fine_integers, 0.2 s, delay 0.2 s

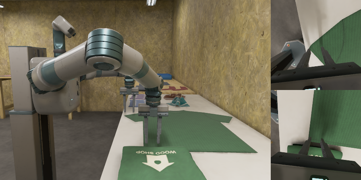R 548 -239 843, 0 0 -100, 100 0 0, 42. L 419 266 842, 0 0 -100, 100 0 0, 48. Base. Camera 485 -1073 1206, -2 99 -16, 100 2 0
54791,-23904,84254,-22202,-22205,23,4200,41891,26556,84238,-22190,-22208,73,4800,0,0,0

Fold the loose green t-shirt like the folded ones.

54741,-24031,83955,-22200,-22207,25,4200,41920,26564,83927,-22189,-22213,70,4800,1,-1,-3
